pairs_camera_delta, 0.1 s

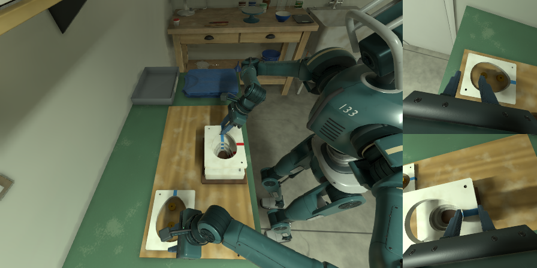R 97 -27 817, -47 57 68, 0 -76 64, 36. L -81 311 549, -53 54 65, 2 -77 64, 41. Base. Camera 749, -4 -65 -76

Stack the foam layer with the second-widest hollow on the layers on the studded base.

R: position x=+0 y=+1 z=+2 grip=-10 | L: position x=+0 y=+0 z=+0 rotation rx=-0.1 ry=+0.0 rz=-0.1 | base forward=+0 left=+0 turn_left=+0.0
